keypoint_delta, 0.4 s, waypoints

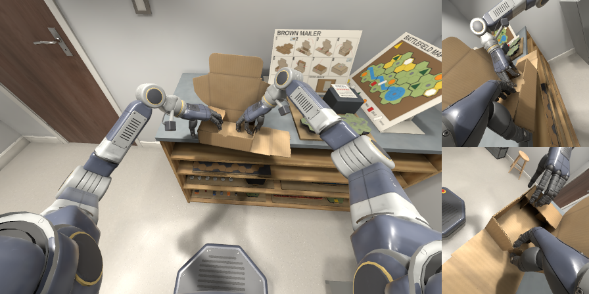R 144 490 481, 19 98 1, -98 19 4, 25, tips 17 48 122, 21 62 125, 2 113 122, -13 110 120, -29 109 100. L -57 447 437, 15 98 11, -94 17 -30, 92, tips 15 3 125, 22 -101 124, 3 -107 124, -12 -99 121, -28 -97 106. Base. Head 3 51. Camera 1366, 0 78 63, 100 0 0

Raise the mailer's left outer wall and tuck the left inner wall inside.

R499507500489502498521497496t500513494i499488496m502496501r500501501l500500500 L504533541477485508456522442t500500500i498511502m502531503r500507502l500500500 B501500500
